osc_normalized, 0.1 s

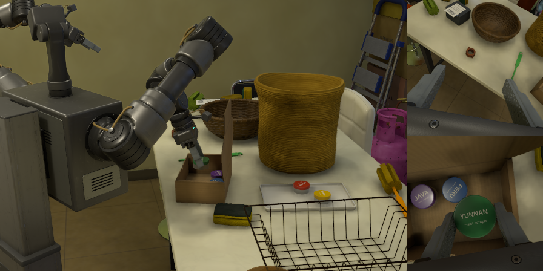R 434 -149 124, 26 -28 -92, -73 -68 0, 51. L 423 402 420, 78 -17 -60, -21 -98 1, 78. Base. Camera -706 -1352 800, 65 68 -34, 72 -70 -2

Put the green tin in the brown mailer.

[0.007, -0.008, -0.110, 0.000, 0.000, 0.000, 0.21, 0.000, 0.000, 0.000, 0.000, 0.000, 0.000, -0.42, 0.000, 0.000, 0.000]
